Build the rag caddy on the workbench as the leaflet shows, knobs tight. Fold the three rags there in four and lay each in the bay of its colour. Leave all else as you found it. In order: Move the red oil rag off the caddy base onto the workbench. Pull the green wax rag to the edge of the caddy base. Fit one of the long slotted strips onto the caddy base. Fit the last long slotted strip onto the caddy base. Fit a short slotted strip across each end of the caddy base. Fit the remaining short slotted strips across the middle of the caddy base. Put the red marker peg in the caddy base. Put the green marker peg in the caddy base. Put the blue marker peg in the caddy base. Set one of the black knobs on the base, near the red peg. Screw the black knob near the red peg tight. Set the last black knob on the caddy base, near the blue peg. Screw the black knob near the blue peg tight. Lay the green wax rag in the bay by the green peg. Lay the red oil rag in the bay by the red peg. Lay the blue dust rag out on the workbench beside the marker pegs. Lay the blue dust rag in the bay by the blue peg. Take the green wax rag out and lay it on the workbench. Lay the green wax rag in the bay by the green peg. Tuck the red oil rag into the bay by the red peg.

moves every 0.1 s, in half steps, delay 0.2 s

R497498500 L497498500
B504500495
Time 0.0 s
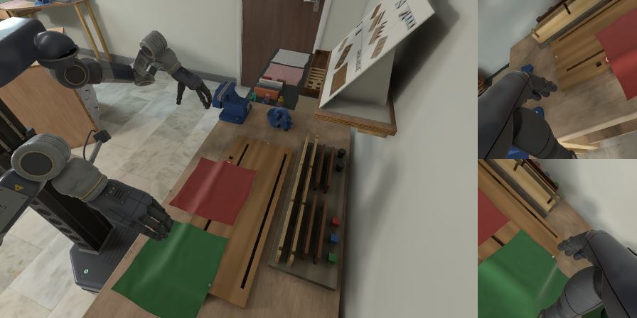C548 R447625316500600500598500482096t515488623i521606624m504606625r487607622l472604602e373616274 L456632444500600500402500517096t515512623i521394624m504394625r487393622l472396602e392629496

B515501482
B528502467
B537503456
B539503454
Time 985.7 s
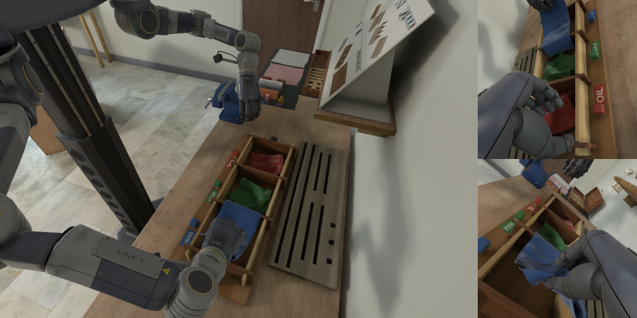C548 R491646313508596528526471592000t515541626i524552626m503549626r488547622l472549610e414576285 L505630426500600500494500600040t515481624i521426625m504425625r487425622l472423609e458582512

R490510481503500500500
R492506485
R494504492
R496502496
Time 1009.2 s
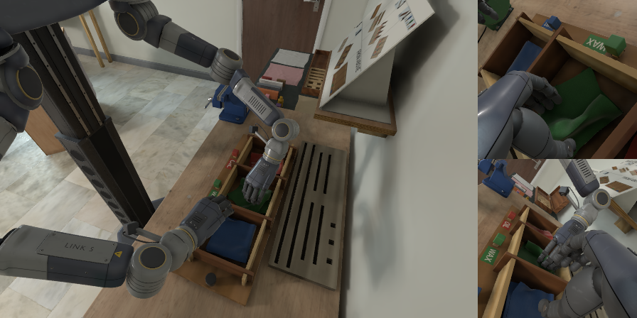C548 R484640326522590538545456578056t515511624i521582626m504583625r488583622l472585609e392580280 L516666366505600505567493574053t515487624i521419625m504419625r487419622l473417609e488592438

L497506503
hold
hold
hold
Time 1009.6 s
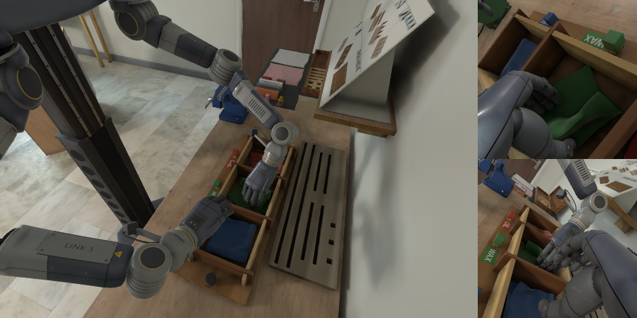C548 R484640326522590538545456578056t515511624i521582626m504583625r488583622l472585609e392580280 L516668366505600505567493574053t515487624i521419625m504419625r487419622l473417609e488591437

L499500504497500503500t500498500i500501500r500506500l500506500
L499502504496500504500t500492500i500504500m500502500
Lt500495500i500505500m500505500l500504500
L497500503499500501500t500496500i500505500l500502500
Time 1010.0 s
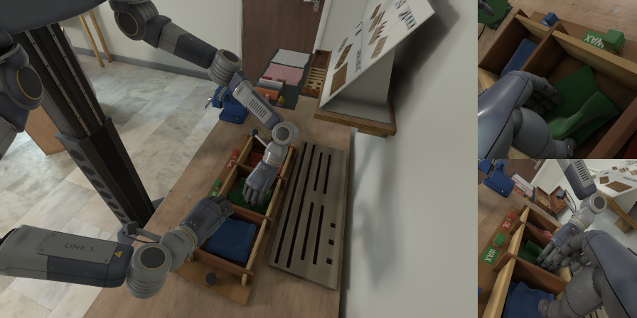C548 R484640326522590538545456578056t515511624i521582626m504583625r488583622l472585609e392580280 L516668366503600503567495574049t515484624i521421625m504420625r487423622l473422609e488592437

L497498503t500501500i500501500m501500500r500503500l500503500
Lt500492499i500504500m500501500r500504500l500504500
Lt501484497i500508499m500503499
Lt501480496i500510498m500506499r500502500
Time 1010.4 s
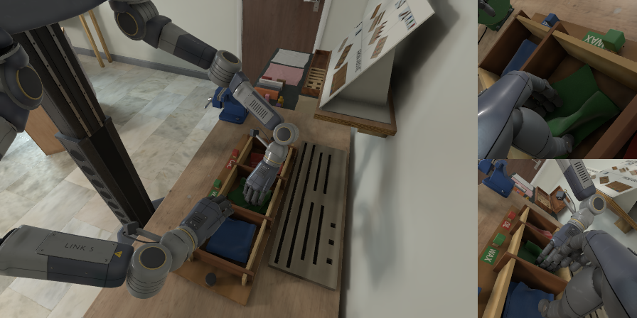C548 R484640326522590538545456578056t515511624i521582626m504583625r488583622l472585609e392580280 L516668366502600503567496574041t515480624i521425625m504423625r487427622l473425609e488592437

Lt501485496i500509498m500507499r500503500l500503500
Lt501491498i500507499m500506500r500505500l500505500
Lt500494499i500505500m500505500r500505500l500505500
Li500504500m500504500r500505500l500505500
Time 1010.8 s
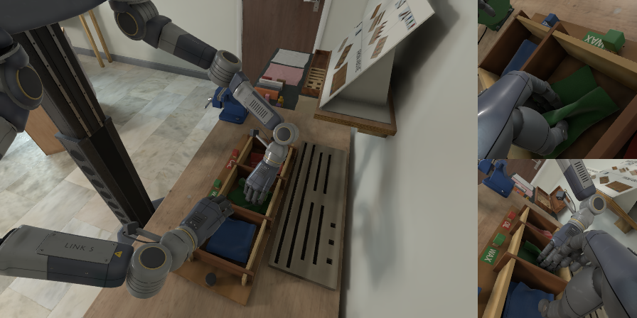C548 R484640326522590538545456578056t515511624i521582626m504583625r488583622l472585609e392580280 L516668366502600503567496574012t516461620i521436623m504430624r487430622l473428609e488592437

Lt500496499i500504499m500504499r500504500l500504500
Lt500496499i500504499m500504499r500504500l500504500
Lt500495499i500504499m500504500r500503500l500503500
Lr500503500l500503500
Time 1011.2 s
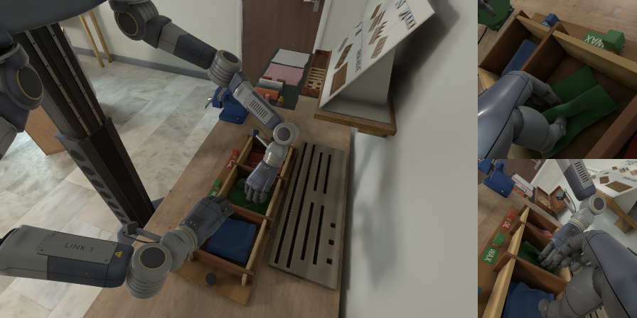C548 R484640326522590538545456578056t515511624i521582626m504583625r488583622l472585609e392580280 L516668366502600503567496574003t516456620i521441623m504436623r487437622l472435609e488592437

Lt500495499i500505499m500502500r500503500l500503500
Lt501494498i499506498m500502499
Li499507499m500503500r500502500l500502500
Li500507498
Lt501493498i500508498r500502500l500502500
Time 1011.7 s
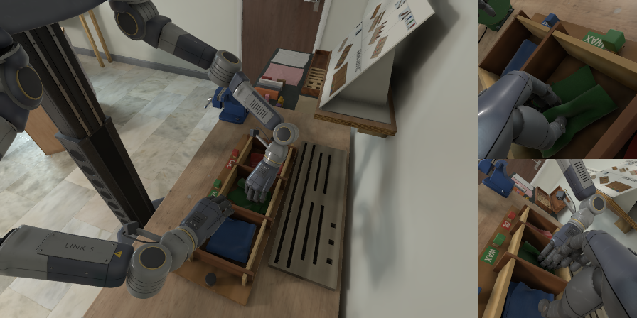C548 R484640326522590538545456578056t515511624i521582626m504583625r488583622l472585609e392580280 L516668366502600503567496574001t516456621i520441624m504439624r487441622l472439609e488592437

Lt501492497i500508498m500503499r500502499
Ll500502500
Lt501491497i499509497m500504499r500502500
hold
Lt501490496l500501500
Li500510497m500504499r500502500
Lt501490496l500501500
hold
Lt501489495i499510496l500501500
Lm501504498
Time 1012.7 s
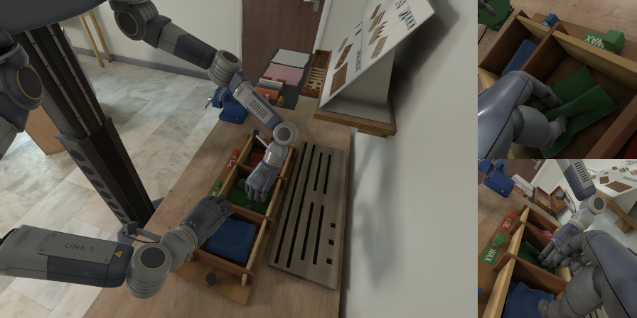C548 R484640326522590538545456578056t515511624i521582626m504583625r488583622l472585609e392580280 L516668366502600503567496574000t516456621i521442625m504441625r487446622l472443609e488592437

R499496504499502501500 L497492503
R499492504500504506500 L497484503497496500500
R497488503502506510500 L496474504497490500500
R499486504502508513500 L493464505499486501500
R499484504502510513500 L493458505499486501500
R498484506501512514500 L495458506499486501500
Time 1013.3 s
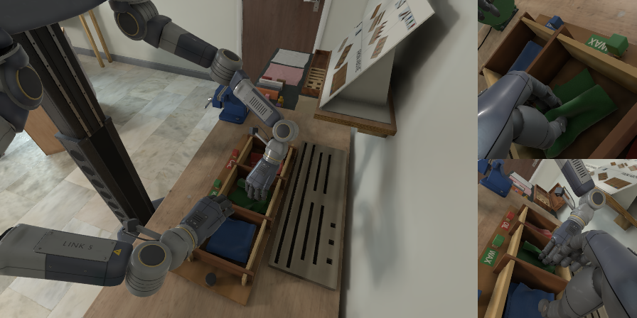C548 R484639326519591538550458576056t515511624i521582626m504583625r488583622l472585609e392577279 L516664366502600502563497578000t516456621i520442625m504442625r487446622l472444609e489591443

R497484503502512515500 L496460504497486503500
R499482504505512515500 L496460504496486502500
R500484503506512514500 L496458504497486500500e506486529
R500486506508510512500 L495458506497486500500e507484528
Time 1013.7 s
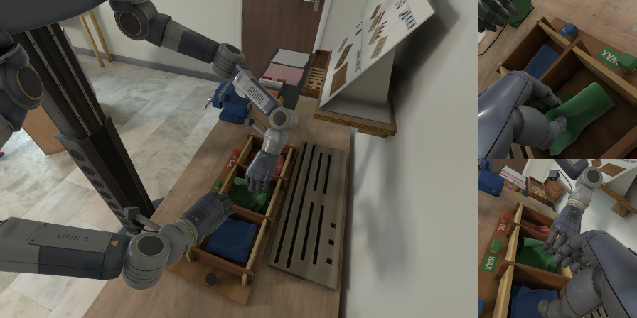C548 R484636327513592538559462571056t515511624i521582626m504583625r488583622l472585609e393572279 L515657367500600501555499583000t516456621i520442625m504442625r487446622l472444609e490590448

R500486506509510514500 L495460506496486502500e504488528
R500486506511512515500 L496460507496486502500
R500486506511512515500 L496460507496486502500
R502486507512512513500 L496460507496486502500
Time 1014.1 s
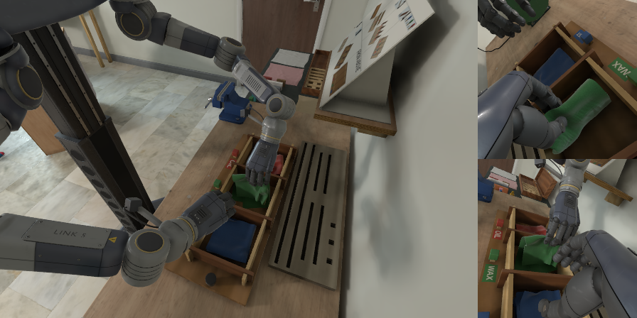C548 R484632328505590544570466562056t515511624i521582626m504583625r488583622l472585609e393568278 L514647367500600498545502589000t516456621i520442625m504442625r487446622l472444609e491587457

R502486507512512513500 L498460506496486502500
R502486507512512513500 L498460506496486502500
R502488507512512513500 L498462506496486502500
R500488506512512513500 L496462507496486502500e503480521
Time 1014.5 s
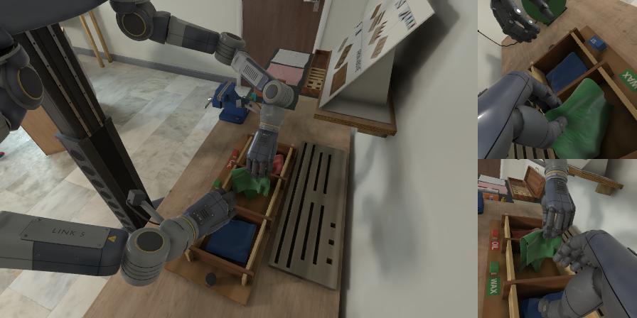C548 R484629329500586552579469552056t515511624i521582626m504583625r488583622l472585609e394566278 L514638368499600495535505594000t516456621i520442625m504442625r487446622l472444609e491585463

R502488504512512513500 L498462509496486502500e503480521
R502486504512512513500 L496462507496486502500
R502488507512512513500 L498462506496486502500
R502488507512512513500 L498460506497486500500
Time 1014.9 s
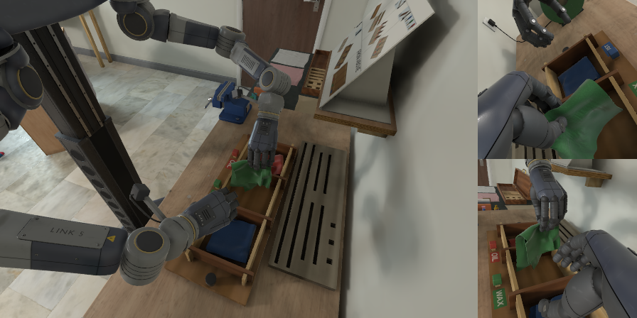C548 R485627330497581559586472543056t515511624i521582626m504583625r488583622l472585609e394565278 L514631369499600492526508596000t516456621i520442625m504442625r487446622l472444609e491582467

R500488506513512512500 L496460507497486500500
R500488506513514512500 L496460507496486502500
R500490506513514512500 L496460507494486500500
R500488506515512510500 L496462507494486500500e499480516
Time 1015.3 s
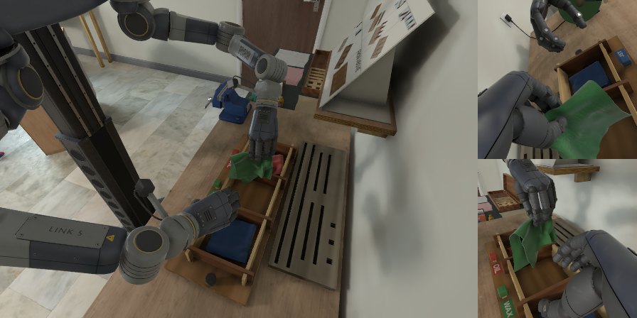C548 R485624331495573568593478531056t515511624i521582626m504583625r488583622l472585609e394564278 L513622370499599489514511598000t516456621i520442625m504442625r487446622l472444609e491579473

R500490508516512509500 L498460509496486502500
R500492508516512509500 L498460509497486500500
R499492507516512506500 L499460507496488499500
R500492506517512505500 L498460506494488500500
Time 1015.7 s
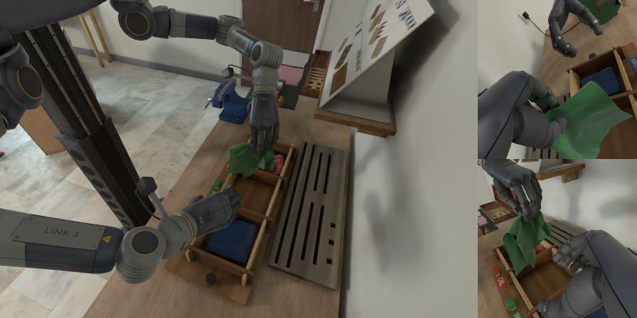C548 R486622333496564576597483519056t515511624i521582626m504583625r488583622l472585609e393564278 L513613371500599486503514599000t516456621i520442625m504442625r487446622l472444609e490575477

R502494507519512503500 L498462509494488500500
R500496508517512502500 L498462509496488499500e498478514
R499496510517512502500 L498460509496488499500e498476514
R499496510517512502500 L496462507496488499500e497478516
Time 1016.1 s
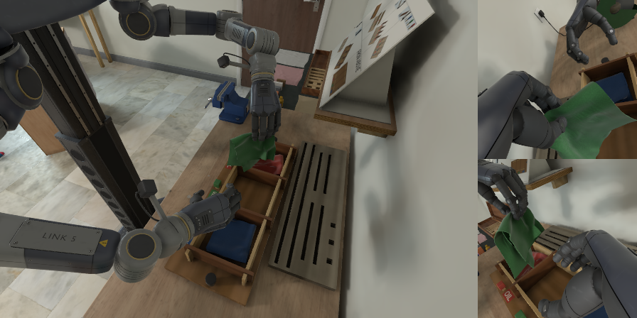C548 R487620334501554584599485508056t515511624i521582626m504583625r488583622l472585609e390569278 L513605372502598482494518598000t516456621i520442625m504442625r487446622l472444609e489571481

R500496508517512502500 L498462509496488499500
R499496507518512500500 L498462509496488499500
R499496510518512500500 L498462509496488499500
R500496508519512503500 L498462509496488499500t501489496
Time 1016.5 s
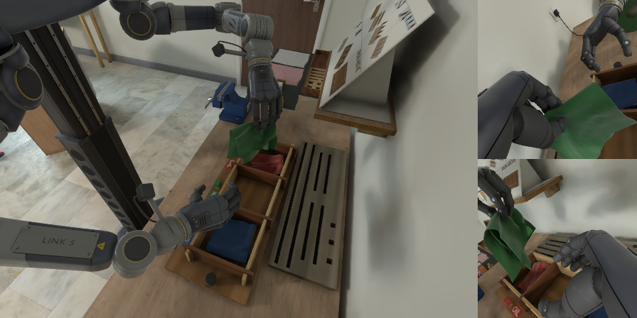C548 R487619336508544590599486498056t515511624i521582626m504583625r488583622l472585609e387573278 L513597374504598480486521597000t516456621i520442625m504442625r487446622l472444609e489567483

R500496508519512503500 L498462509496488499500
R499496510517512502500 L496462507496488499500e496476510
R499496510517514502500 L496462507496488499500e496474510
R499496510519512503500 L499462507496488499500e496476507
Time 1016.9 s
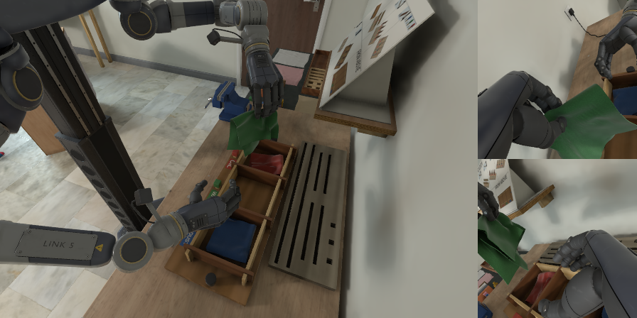C548 R488618338517529594598489486056t515511624i521582626m504583625r488583622l472585609e382582281 L513588375507597477476524594000t516456622i520441625m504442625r487446622l472444609e488561486

R499496510519512503500 L499462507496490499500e496480507
R499496510517512502500 L498462509496490499500e496478504
R499496510517512502500 L498462509496488499500e495474506
R499496510516512503500 L496464507496488499500
